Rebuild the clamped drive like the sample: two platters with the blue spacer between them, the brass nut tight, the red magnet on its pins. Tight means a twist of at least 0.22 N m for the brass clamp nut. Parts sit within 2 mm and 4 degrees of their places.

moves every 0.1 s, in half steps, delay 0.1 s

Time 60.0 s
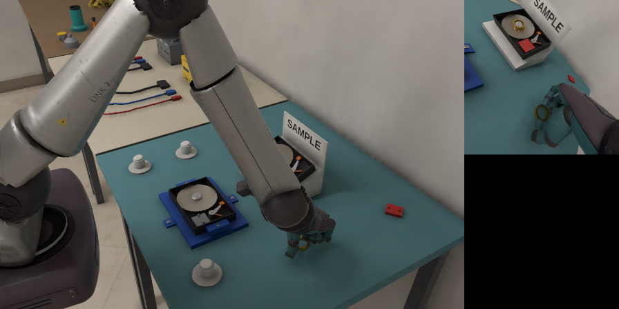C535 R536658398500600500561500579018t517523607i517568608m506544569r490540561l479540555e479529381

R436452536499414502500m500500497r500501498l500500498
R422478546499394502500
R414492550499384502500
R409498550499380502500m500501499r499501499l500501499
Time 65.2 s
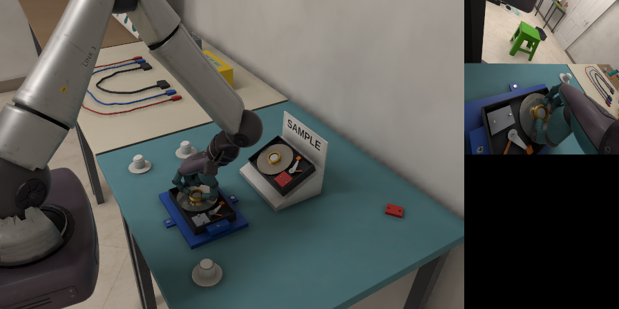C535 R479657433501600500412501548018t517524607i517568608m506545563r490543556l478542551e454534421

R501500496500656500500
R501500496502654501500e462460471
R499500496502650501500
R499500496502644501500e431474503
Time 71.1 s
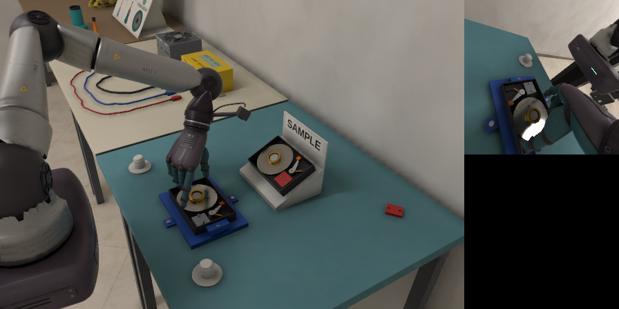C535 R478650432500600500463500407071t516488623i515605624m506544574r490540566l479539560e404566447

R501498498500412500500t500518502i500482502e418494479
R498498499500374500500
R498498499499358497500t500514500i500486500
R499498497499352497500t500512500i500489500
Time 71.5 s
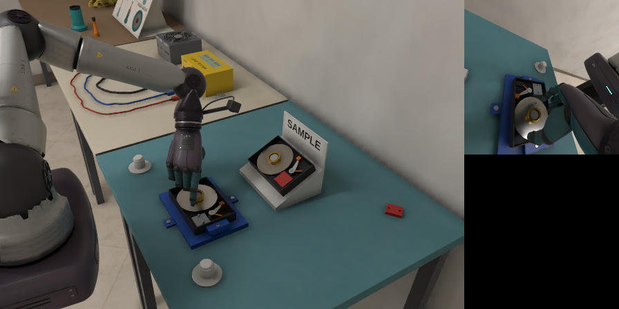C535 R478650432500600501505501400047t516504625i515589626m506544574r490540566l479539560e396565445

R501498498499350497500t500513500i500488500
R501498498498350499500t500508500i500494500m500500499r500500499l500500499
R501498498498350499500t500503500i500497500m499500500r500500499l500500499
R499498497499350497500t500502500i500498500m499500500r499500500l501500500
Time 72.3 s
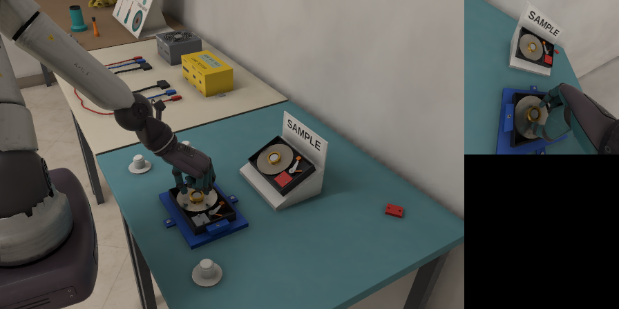C535 R479651431499600498600501504017t515524623i516567624m506543572r490540565l479539558e393533425

R499492504504386499500i499509501r500500501e694418411
R498492506504388499500e674444414
R497492503504388499500t500498500e653466419
R497494501504388501500e634480425
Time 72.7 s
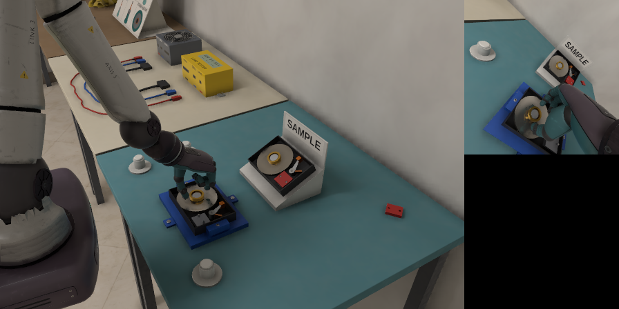C535 R479650432501600498579501561025t515519625i515575625m507543574r490540566l479539560e423517412

R498496499504388501500
R499498497501386503500
R499500496499384502500
R500500494499378502500e569522493
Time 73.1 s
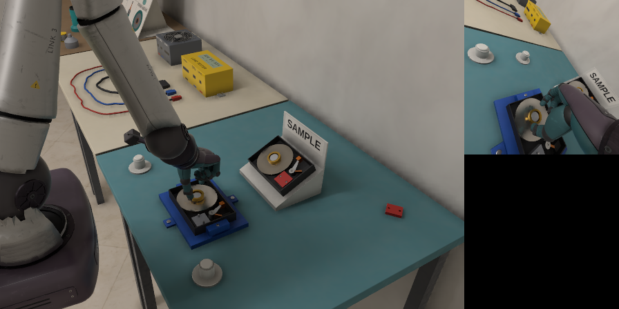C535 R479649433502600500531499595026t515518625i515575625m507543574r490540566l479539560e442515402

R501500492499370502500
R502502490497360503500
R502502488495356502500
R504502489496352501500
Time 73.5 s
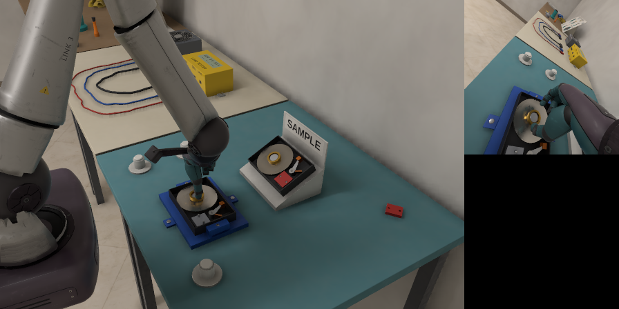C535 R478649434501600501462499593026t515518625i515575625m507543574r490540566l479539560e452519402

R503502491496352501500
R503504492497352501500
R502510494497352501500
R504516495497350501500
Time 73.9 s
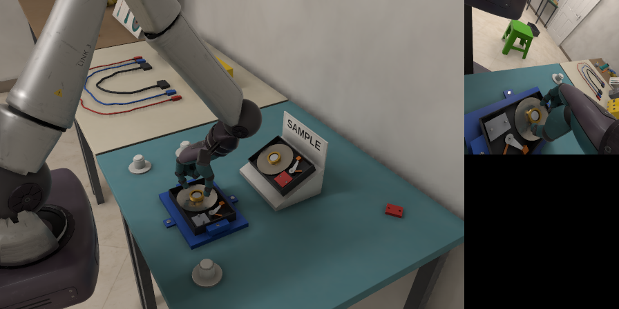C535 R479650433501600501408500538026t515518625i515575625m507543574r490540566l479539560e457525409

R503520497498350499500e468550582
R503518499498370499500e445546586
R501512498498414499500e448534566
hold
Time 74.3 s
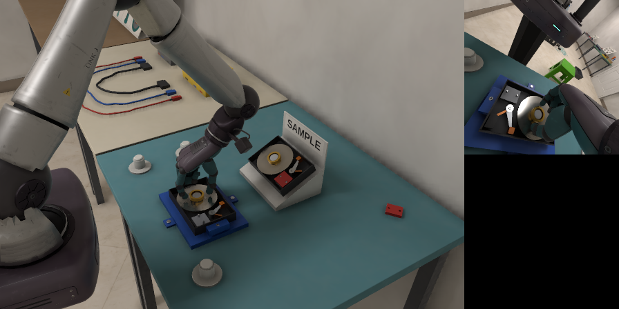C535 R479653432500600501407500464026t515518625i515575625m507543574r490540566l479539560e454533420

R501500496498484499500
hold
hold
R498500499
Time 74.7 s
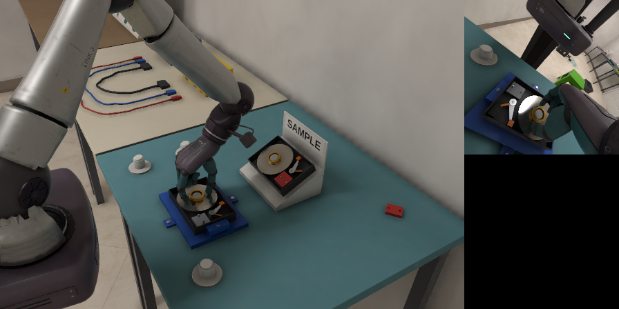C535 R479653432500600500412500453026t515518625i515575625m507543574r490540566l479539560e450535425

Rt500506500i500495500
hold
Rt500506500i500495500
Rt500505500i500495500
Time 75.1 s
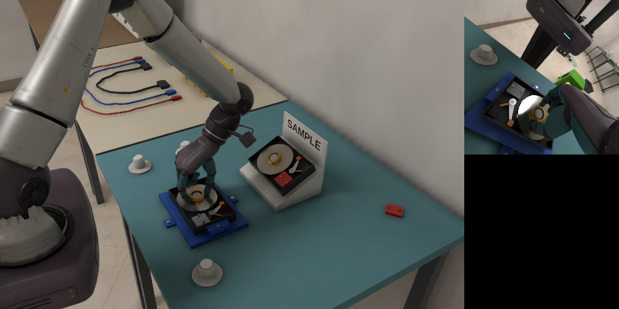C535 R479653432500600500412500453019t515523625i515572625m507543574r490540566l479539560e450535425

Rt500505500i500497500
Rt500504499i501495499
Rt501514496i502486496m500500498r500501498l500500498
Rt502523493i504477493m500500497r500500497
R499498496500520500500t502525492i504475492m500500497l501500497e497504508
R499498496500560500500i503474492m500500497r500500497e504504501
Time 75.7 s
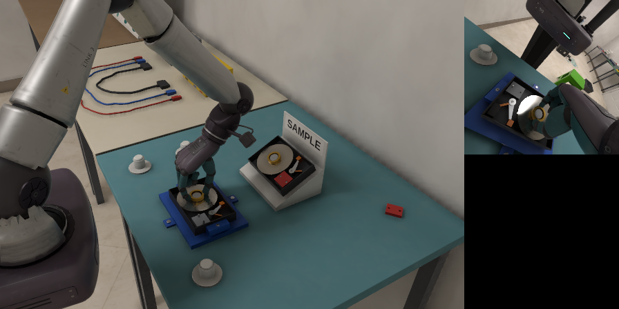C535 R479653433500600500412500453015t516526624i516570625m507543572r490540564l479539558e450535425

R499498496502602501500t502525492m500500497r500500497l501501497
R499498497503632499500i502475492m500500497r500500497
R501498498503644499500t504526491m500500497r500500497l500500498
R500498500503648499500i504476492m500500497r500500497l500500498
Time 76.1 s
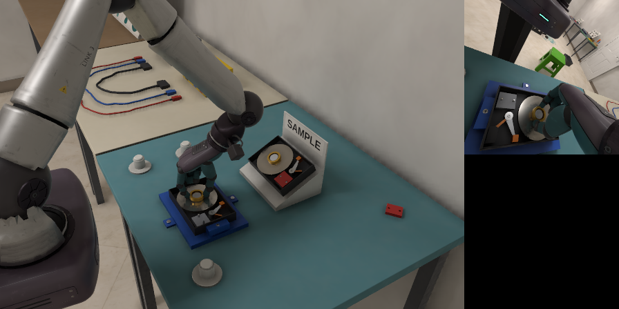C535 R479653432501600500400501502015t514526624i515569625m507544568r490540560l479540555e451535424

R501498498502650501500
R501498498502650501500m500500497r500501498l500501498
R501498498502650501500
R501498498503650499500
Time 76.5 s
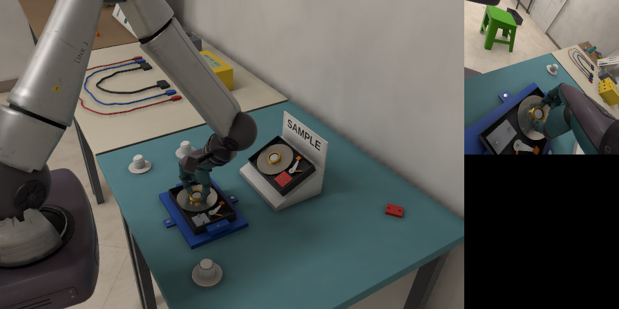C535 R479653432500600500432500573015t515526624i516569625m507544565r491541558l479540552e453529417

R501498498501648498500t504525492m500501499r499501499l500501499e456456469
R501498498501646498500
R501498498501644498500
R499498497501638498500r500501499e416478510
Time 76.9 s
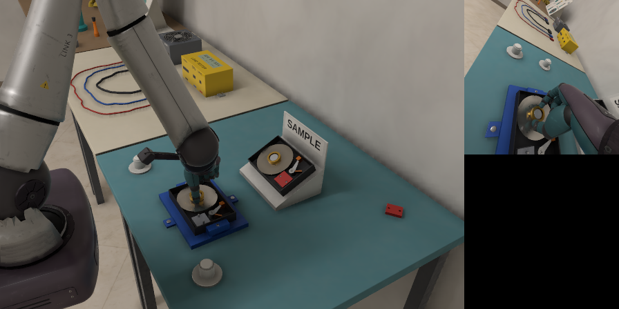C535 R479653433500600500504500600016t516525625i516568625m507544563r490542557l478541551e447522411

R499498496501634498500
R499498496501632498500e373504545
R499498496501630498500
R499498496501634498500
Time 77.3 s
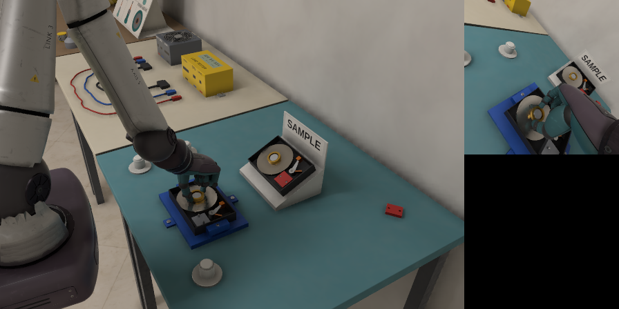C535 R479653432500600499562500578016t517525625i516568625m507545563r490542556l478542551e434520414

R499500497501636498500
R498498499503642499500
R497498503503644497500e275650574
R496498505503648497500
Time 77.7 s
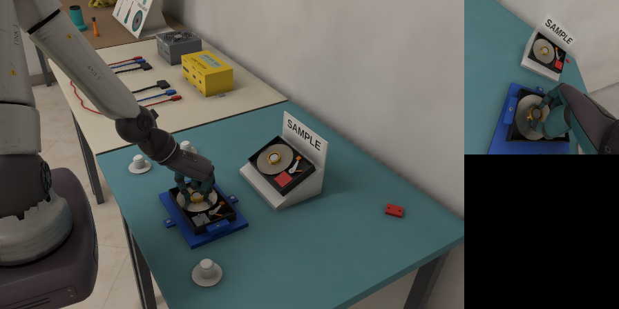C535 R479653431499600498600501508016t518524625i516567625m507545563r490542556l478542551e406527424

R498498506501648496500
R501498504501650496500
R501498504499650497500
R501498503499650497500
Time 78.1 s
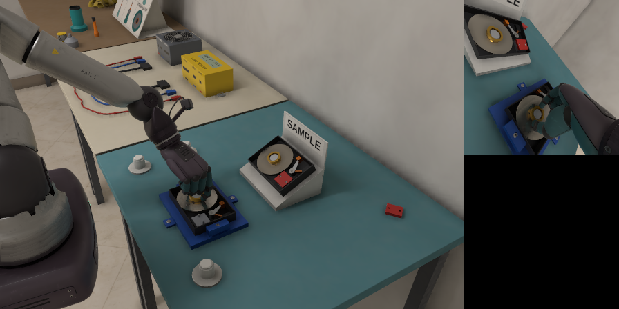C535 R479653432500600501576501435016t515525625i516567625m507545563r490542556l478542551e383551434

R502498501498650499500t504527491r500501500
R504498499498650499500e610556559
R504498499499648502500
R504496499499622502500
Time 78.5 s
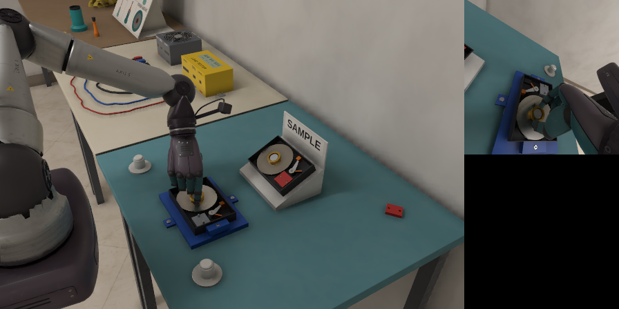C535 R478654432501600501506500400016t515525625i516568625m507545563r490543556l478542551e392564444

R505496498499578502500
hold
hold
R503498497500504500500
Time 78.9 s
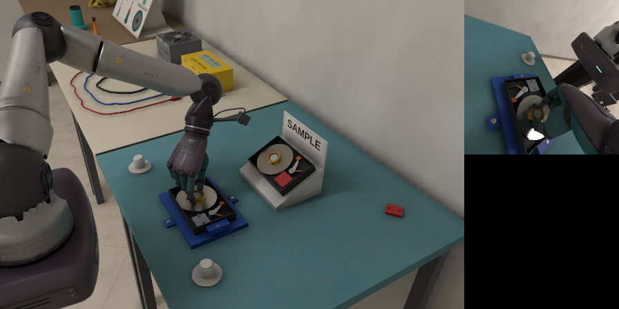C535 R479653433500600500464500407016t515526624i516568625m507545563r490543556l478542551e405567448

hold
hold
Rt504525492i502478493
Rt502513497i501489497
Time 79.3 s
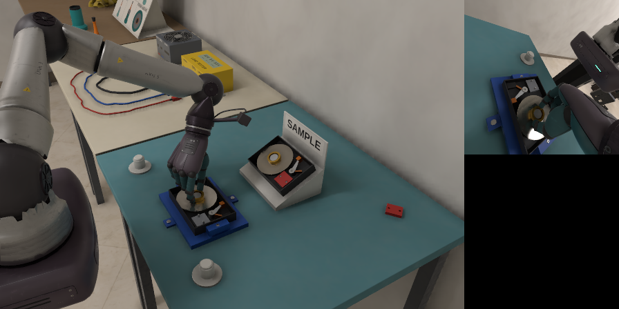C535 R479654433500600500463500407016t515526624i516568625m507545563r490543556l478542551e406567448

R503496497500498500500t500499500i501500500
R501496496500496500500t500498500i501502500
R501498496500486500500t500496500i501504500
R499500496500450500500t500492500i500506500m500499503r500499502l500499501e452500491
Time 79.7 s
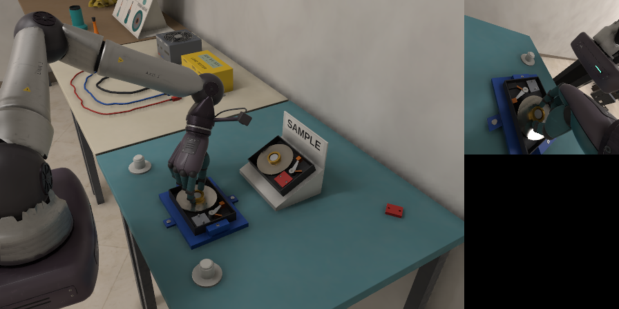C535 R479653432500600500464500407019t515523625i516571625m507545563r490543556l478542551e406567448

R499500497500408500500i500506500m500500506r500497504l501497503
R498498499500376500500t500496500i499502500m500500506r500498506l500498505
R498498499500360500500t501500500m499500506r500499504l500499503
R499498497498354499500t500501500m499499505l500500502e391456443
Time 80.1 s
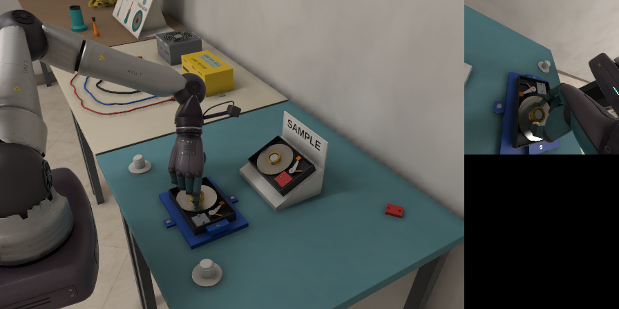C535 R479653432500600500508500400028t515517625i515576625m507544569r490540561l478539555e397565446

R499498497498350499500t500501500m500500504r500500502l501500502
R499498497499350497500
R499498497499350497500r500500502
R499500496499350497500m500500501r500500502l500500502
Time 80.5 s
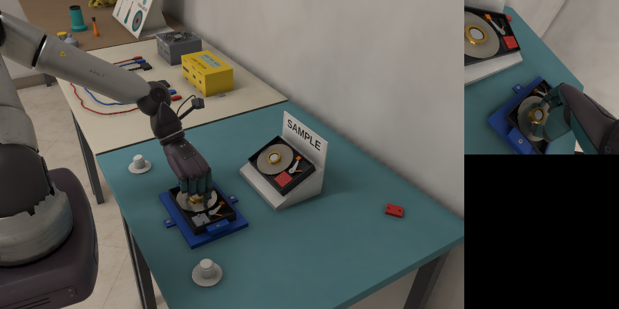C535 R479653432499600500576501435027t515518625i515576625m506544573r490541563l479539557e383556437

R499500496498352499500r500500502
R499500496499356497500r500500502
R498500499501362498500e713364422
R497498503503366499500
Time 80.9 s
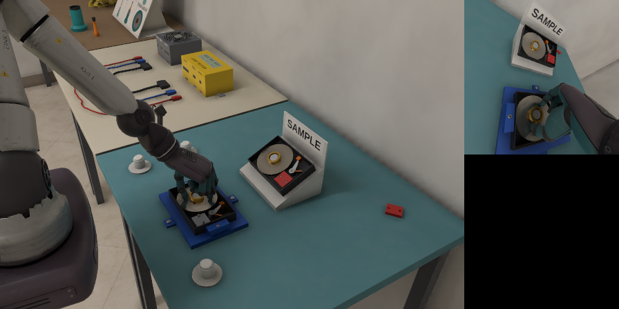C535 R480653431500600498600500507026t515518625i515575625m506544574r490541566l479539559e397533427

R494498506504370501500e702430418
R494498506504372501500e679458423
R494498504504374501500e653478430
R496498501503374503500
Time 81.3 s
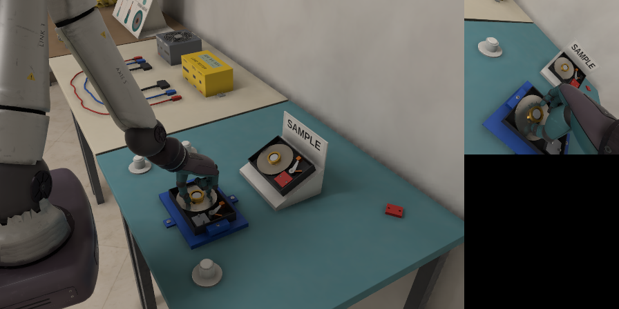C535 R480653432501600498573500569026t515518624i515575625m506544574r490541566l479539559e428520415

R496498499503372503500e611502451
R498498495501372503500
R498500493499368502500
R497500490499362502500e560532511
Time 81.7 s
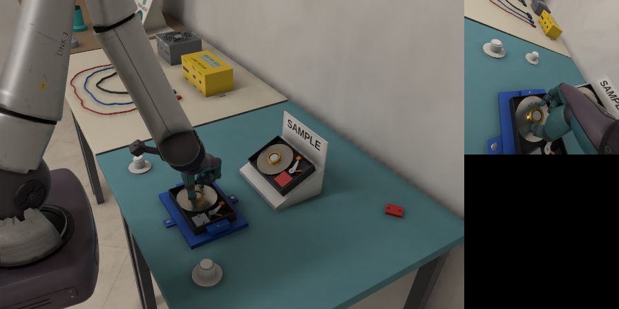C535 R479653434502600500514500599027t515518625i515575625m506544574r490541566l479539559e446519407

R500500489497356503500
R500500489497352503500
R500500489497350503500
R502500490497350501500
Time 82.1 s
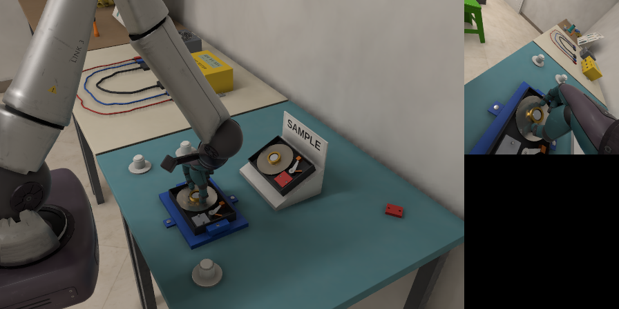C535 R479653433501600501441500581027t515518625i515575625m506544574r490541566l479539559e454524410

R501500492497352501500
R502500494497352501500
R501498498497352501500
R501498498498352499500e462534558
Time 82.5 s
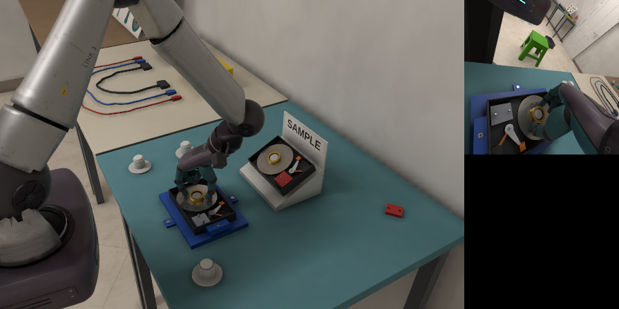C535 R479653432501600501401500515027t515518625i515575625m506544574r490541566l479539559e456531417

R501498498498380499500e452528555
R501498498498422499500
hold
hold
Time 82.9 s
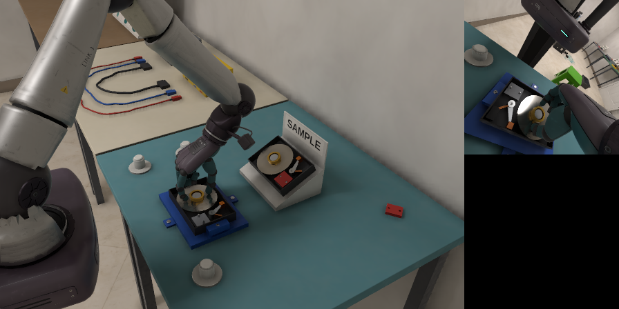C535 R479653432500600500410500456027t515518625i515575625m506544574r490541566l479539559e450535424

hold
hold
Rt500502500i500499500
Rt500505500i500495500
Rt500505500
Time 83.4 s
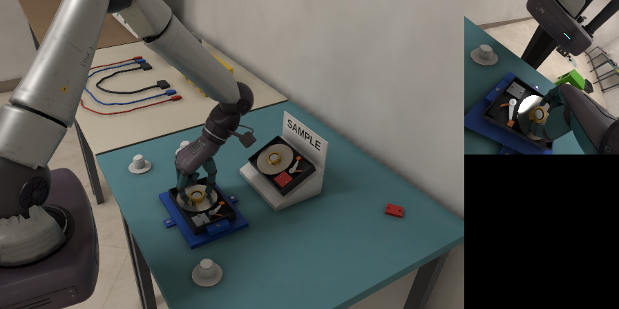C535 R479653432500600500412500453025t515519625i515575625m506544574r490541566l479539559e449535425

Rt500505500i500495500
Rt500505500i500495500
Rt500505500i500499500
Rt501505499i501494499
Rt501514496i502485496m500500497r500500498l500500498
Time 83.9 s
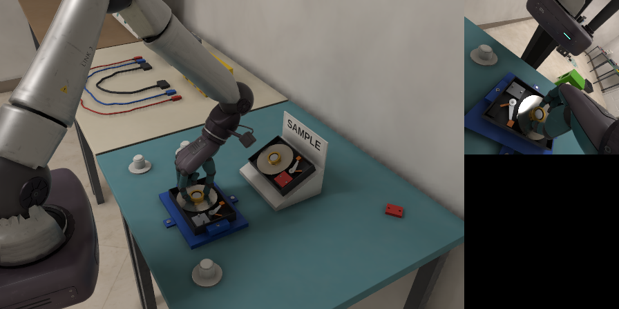C535 R479653432501600500412500453018t515525625i515571626m506544574r490541566l479539559e449535425

Rt502523492i503476492r500500497l501500497
R499500497500528500500t502524492i503474492m500500497
R499500497500570500500t502525492i504474492m500500497r500500497l501501497
R498498499502612501500m500500497r500500497
R498500499502636501500m500500497l500500498
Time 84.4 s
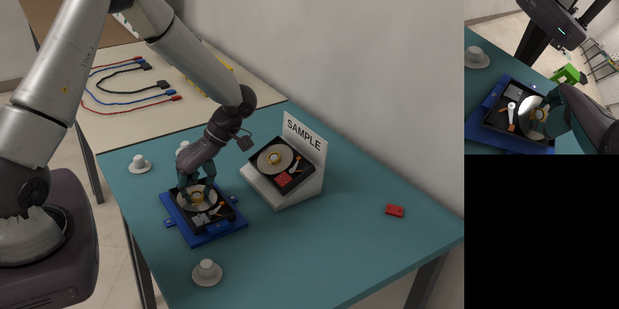C535 R479653432501600499405501470015t516526624i516569625m507544570r490540562l479540555e450535425

R500500500502646501500m500500497r500500497l500500498
R500500500502648501500
R502500501503650499500m500500497r500501497l500501498
R502500501503650499500
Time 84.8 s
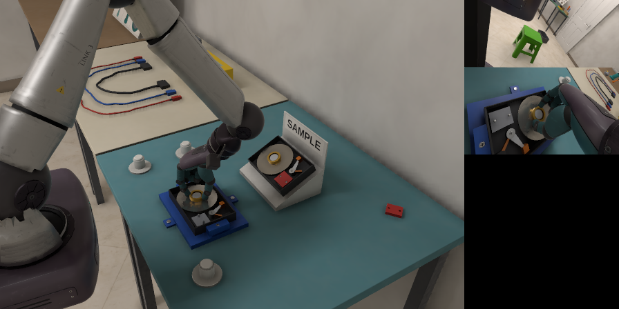C535 R479653432500600499410501544015t515526624i518568626m507544567r491540559l479540553e454531419

R503500499503650499500m500500497r499501498
R503500499503650499500m500501498l500501499
R503498499503648499500e458458468
R503498499502644501500t501525492i501476492m500501499r500501499l500501499
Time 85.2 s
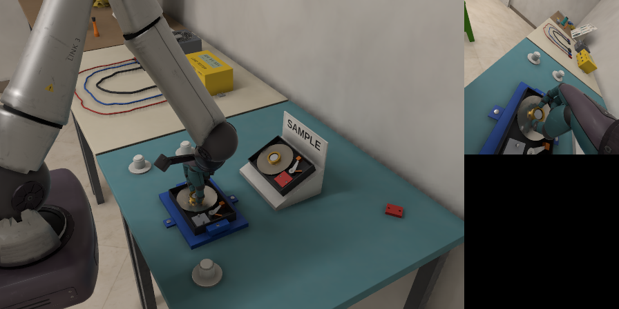C535 R479653433501600500469500595016t517525624i518568625m507544563r490541557l478541552e452524411

R503500497500638500500
R502500494500632500500e420482516
R503502492500628500500t500525492i502481493r500501499
R499508491500626500500
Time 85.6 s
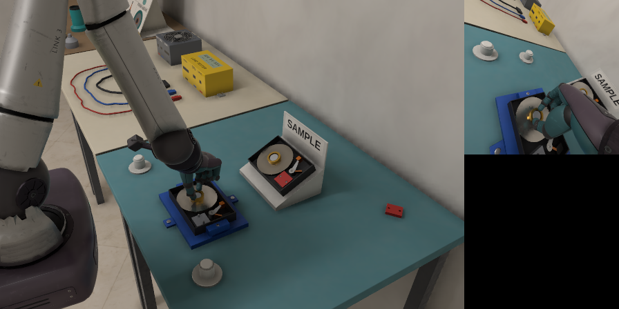C535 R479652433500600500541500591010t516529624i516561624m507545563r490542556l478542551e443519409

R499508491498626499500i502484494r500501500
R499508491498626499500
R498508493498628499500
R496508494498632499500
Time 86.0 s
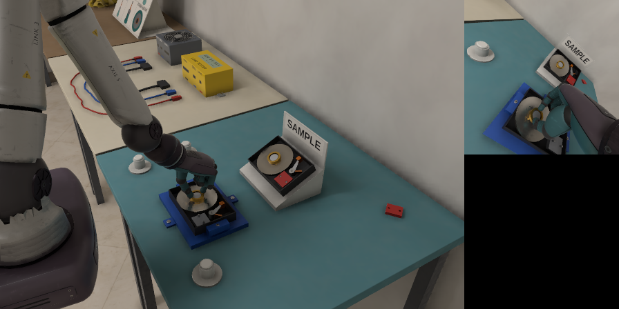C535 R480652433500600500589500546009t517529624i516561624m507545563r490543556l478542551e424520416

R495508496500636500500e262656588
R494508500501642498500e290686581
R493506502501644498500
R494506504499648497500
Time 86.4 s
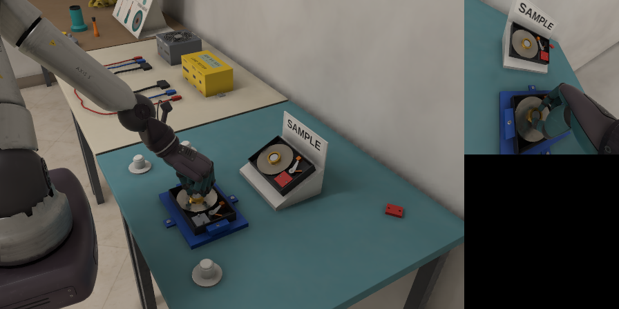C535 R480652432499600500597501474009t518528624i516560623m507545562r490543556l478542551e391537428

R496506505499648497500
R497506503498648499500
R499506504498648499500
R499506502499650502500
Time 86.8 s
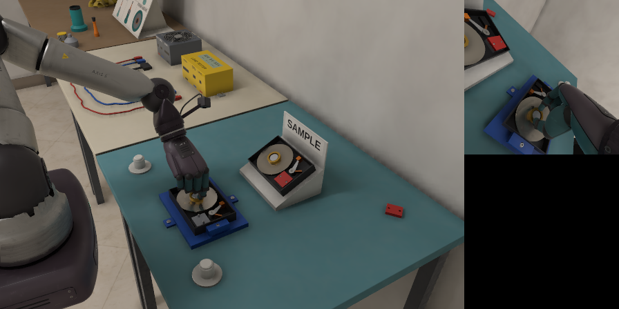C535 R479652432501600501550500413009t516529623i516561624m507545562r490543556l478542551e383560438

R501506503499650502500e627544555
R501506503501634503500
R502506501499592502500
hold
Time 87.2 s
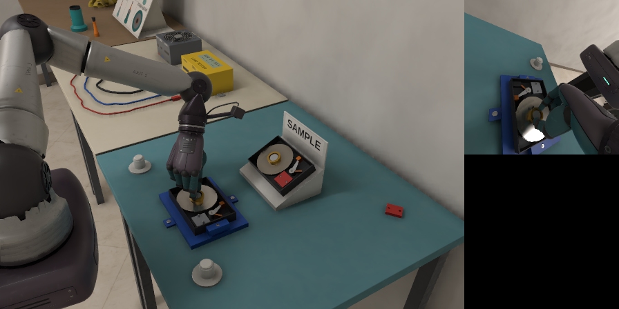C535 R479652432501600500476500403009t515530623i515562624m507545562r490543556l478542551e399567447

hold
hold
hold
hold
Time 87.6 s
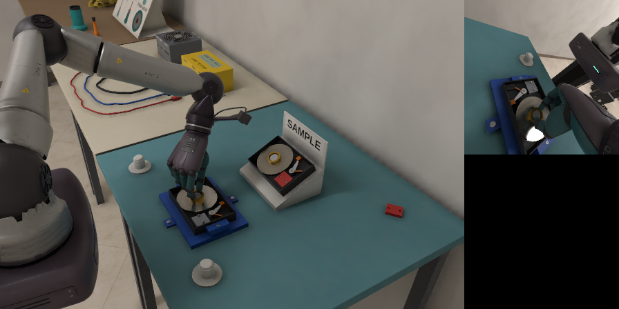C535 R479652432500600499462499407008t515530623i515562624m507545562r490543556l478542551e405568448

R503506499503498499500t502519494i503484494m500500501
R503506499503496499500t501509497i502493497m500500503r500498502l500499501
R503506499503494499500t500495500i500506500m500499508r500499504l501498505
R503506499500484500500t499488501i499512501m500499506r500498505l501498508
R503506499500448500500t499486502i499514502r500499504e454504492
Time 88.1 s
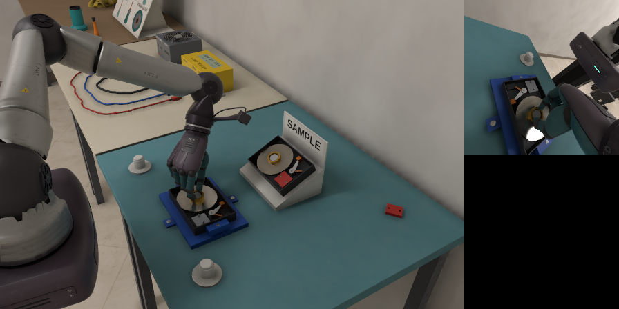C535 R479652432500600500463500407009t516530623i516564623m507544568r490542559l479540554e405568448

R501506498500408500500t499486501i499514502m500500502
R499500497498374499500t500495501i500505501m500500505r500500502
R499498497498358499500t501500500i500499500r500500502l500500501
R501498498498352499500e391454443
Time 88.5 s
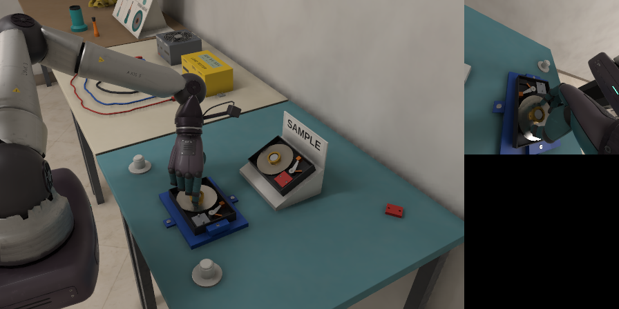C535 R479653432500600500507500400030t514516625i515578626m507544572r490541563l479539559e396567446

R500498500498350499500t500502500r500500502
R500498500499350497500r500500502
R498498499499348497500t500501500
R499500497499348497500i500499500
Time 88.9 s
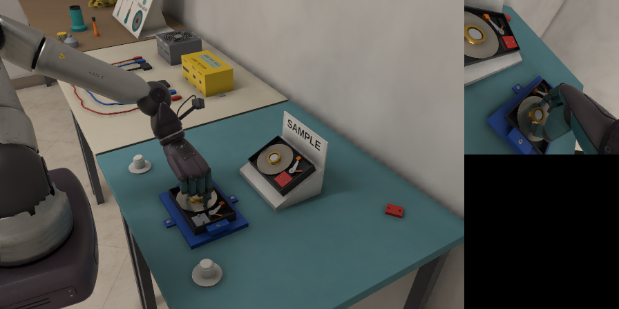C535 R479653432499600501576501435027t515518625i515576625m507544574r490541565l479539560e382558437

R499500496498350499500
R499500496499358497500i501498500
R498500499501366498500i501499500
R496498505501372498500e715396417
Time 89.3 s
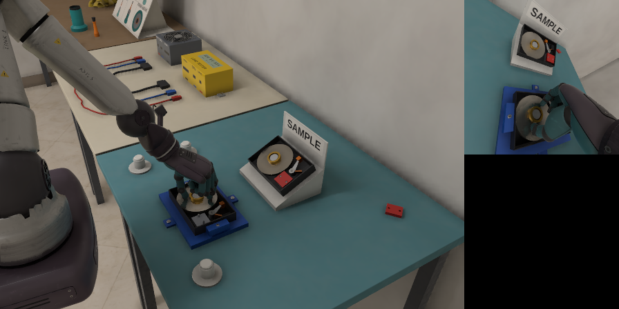C535 R480653431499600498600501506026t516518625i515575625m507544574r490541566l479539560e397533427

R495498507503374499500
R494498506504374501500t498500499e678458420
R494498504504374501500
R495498502503376503500t499499500
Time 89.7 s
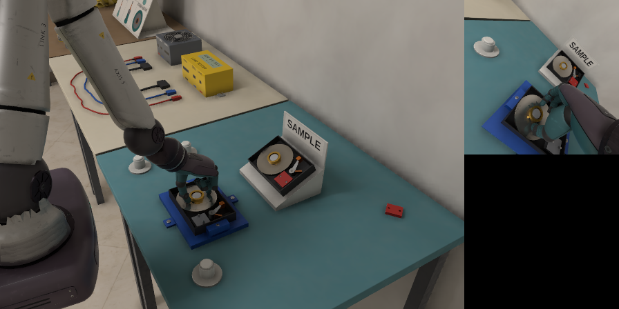C535 R480653432501600498575500566026t515519624i515575625m507544574r490541566l479539560e428519415

R496498501501376503500e613500441
R496498499501376503500
R498498495502374501500t501500500
R498498493499366502500i500501500e561528501
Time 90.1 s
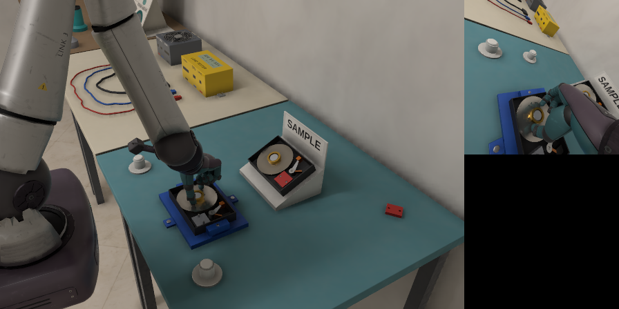C535 R479653433501600499528500596027t514518624i515575625m507544574r490541566l479539560e446518405

R499500491499358502500
R500500489497352501500
R500502489497350501500
R502500490496350501500
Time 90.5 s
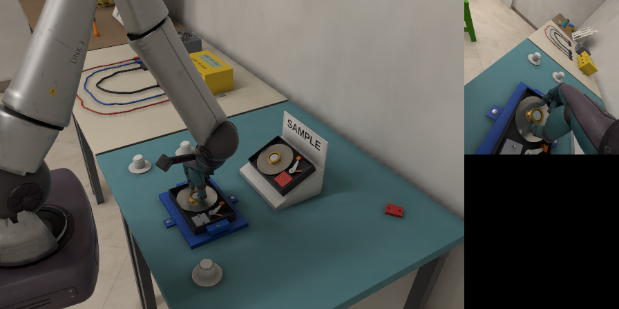C535 R479653433501600501448500586027t515518624i515575625m507544574r490541566l479539560e455523407

R501500492496350501500
R502500494496352501500
R502498494497352501500
R503498497497352501500e469536561
